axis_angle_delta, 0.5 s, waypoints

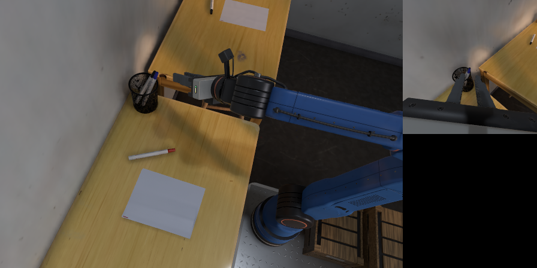R 789 -184 229, 71 -45 -54, -67 -66 -33, 28. Camera 648 364 891, 5 -50 -86, -96 -27 10

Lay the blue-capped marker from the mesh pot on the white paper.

position: 5.1 -1.9 -5.0; rotation: 0.90 0.43 -0.11 7.1
